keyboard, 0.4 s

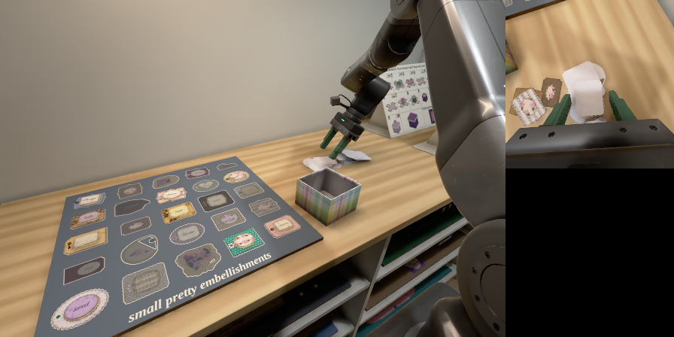R 252 353 747, -49 87 -4, -17 -5 98, 65. Base. Camera 403, -1 49 87, 100 1 0

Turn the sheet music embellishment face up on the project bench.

> a8 f22 s2
